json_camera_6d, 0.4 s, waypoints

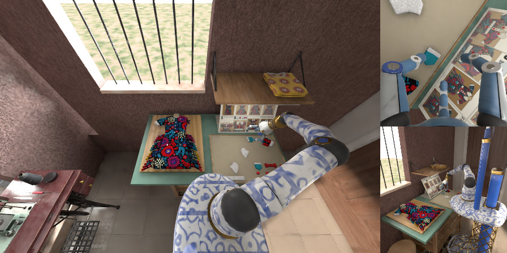R 455 48 916, -33 37 87, -12 -93 35, 78, tips 0 -48 147, 40 23 147, -40 24 147. Base. Head 0 52. Camera 829, 0 -62 -78
{"arm": {"position": [0.455, 0.048, 0.916], "rotation": [-0.936, -0.011, -0.352, -0.121, -0.929, 0.350], "gripper": 0.078, "thumb": [0.000, -0.048, 0.147], "index": [0.040, 0.023, 0.147], "middle": [-0.040, 0.024, 0.147]}, "base": [0.000, 0.000, 0.000], "head": [0.002, 0.900]}

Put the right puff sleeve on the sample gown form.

{"arm": {"position": [0.454, 0.048, 0.917], "rotation": [-0.936, -0.005, -0.351, -0.126, -0.928, 0.349], "gripper": 0.078, "thumb": [0.000, -0.048, 0.147], "index": [0.040, 0.023, 0.147], "middle": [-0.040, 0.023, 0.147]}, "base": [0.002, -0.039, 0.000], "head": [0.003, 0.900]}
